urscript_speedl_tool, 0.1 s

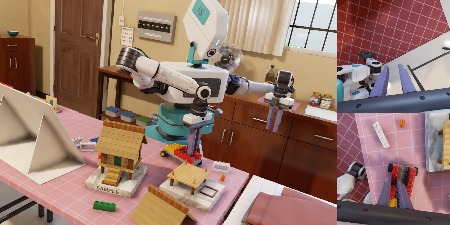R 166 516 1100, 0 100 1, -70 1 -71, 14. L 583 462 1367, 0 100 0, 66 0 -75, 27. Base. Camera 1371, 4 31 95, 99 -13 0

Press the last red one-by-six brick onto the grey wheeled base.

speedl(in_tool([0.001, 0.000, 0.009, 0.00, 0.00, 0.00]), a=5) # right
rq_move(254) # right
speedl(in_tool([0.000, 0.000, 0.000, 0.00, 0.00, 0.00]), a=5) # left
rq_move(200) # left
set_base([0.000, 0.000, 0.00])
